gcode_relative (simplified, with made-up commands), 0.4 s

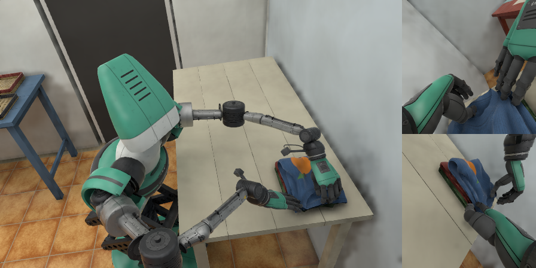R 576 -20 833, 0 -8 -100, 76 65 -5, 45, tips 54 89 73, 27 144 97, 4 154 102, -18 146 97, -40 123 85. L 737 59 877, 14 -11 -98, -48 86 -16, 23, tips 15 -28 124, 21 -66 126, 4 -66 126, -12 -66 122, -27 -68 109. Base. Camera 606 -648 1751, -29 71 -65, 95 29 -11

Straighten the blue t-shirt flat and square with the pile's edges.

T1 G91 G1 X0.0 Y0.0 Z0.0 A0.0 B0.0 C0.0 S44.4
T1 M100 (thumb) 1.5 0.1 1.1
T2 G91 G1 X0.0 Y3.0 Z19.2 A0.0 B0.0 C0.0 S22.6
